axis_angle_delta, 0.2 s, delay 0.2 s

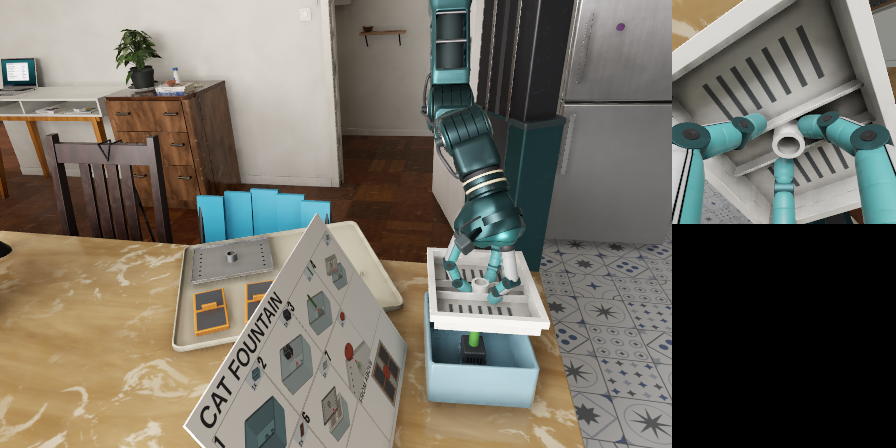R 248 466 159, 0 0 -100, 11 -99 0, 34, tips 0 -26 152, 19 11 151, -24 14 152. Base. Camera 614 988 592, -22 -86 -46, -96 28 -6

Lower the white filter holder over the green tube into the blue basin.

position: 0.1 -0.1 -0.4; rotation: 0.39 0.92 -0.07 0.5; gripper: 1.9; thumb: 0.0 1.3 -0.6; index: -1.4 -0.7 -0.6; middle: 1.9 -1.0 -0.9
base: 0.0 0.0 0.0
